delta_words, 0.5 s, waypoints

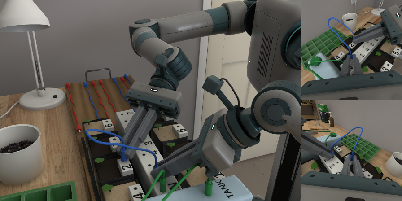R -55 384 511, -45 48 -76, -86 0 51, 11. L 17 390 452, -68 69 24, 34 1 94, 12. Base. Camera 520, 0 46 89, 100 1 0

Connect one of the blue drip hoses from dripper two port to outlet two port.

R left 1 down 3 near 1 tipaway 1 tipright 1 close 11 L left 1 down 1 tipright 1 close 11 B500500500
